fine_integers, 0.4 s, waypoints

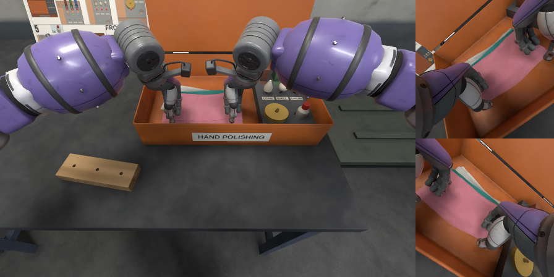R 546 -64 42, -30 0 -95, 95 7 -30, 29, tips 15 25 125, 21 69 125, 4 69 125, -13 70 121. L 542 95 41, -30 0 -96, -95 11 29, 29, tips 15 -25 124, 21 -69 125, 4 -69 125, -13 -69 121. Base. Head 0 54. Camera 173 0 439, 59 0 -81, 0 -100 0
54581,-6431,4185,-19782,-21283,3062,2920,1545,2462,12455,2069,6880,12514,370,6883,12525,-1279,6982,12138,54248,9492,4071,19397,-21639,-2974,2932,1512,-2455,12447,2105,-6906,12504,393,-6867,12498,-1264,-6938,12119,0,0,0,3,9429

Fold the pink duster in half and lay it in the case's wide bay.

54589,-6421,4115,-19776,-21283,3056,2916,1542,2472,12455,2137,6965,12522,367,6888,12521,-1283,6987,12135,54289,9498,3941,19395,-21641,-2961,2951,1530,-2449,12401,2101,-6998,12449,396,-6873,12495,-1268,-6943,12116,-6,4,1,-12,9415
